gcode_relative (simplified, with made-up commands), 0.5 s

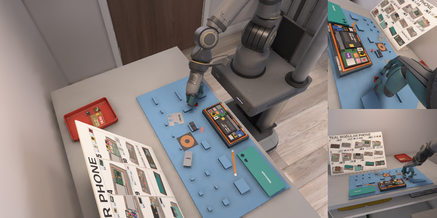R 387 105 846, -12 10 -99, 89 46 -6, 8, tips 15 24 91, 15 54 92, 5 37 62. Base. Camera 684 509 1490, -23 -54 -81, -89 45 -4

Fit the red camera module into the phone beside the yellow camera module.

G91 G1 X0.2 Y-0.4 Z6.1 A0.4 B-1.2 C-19.6 S8.4
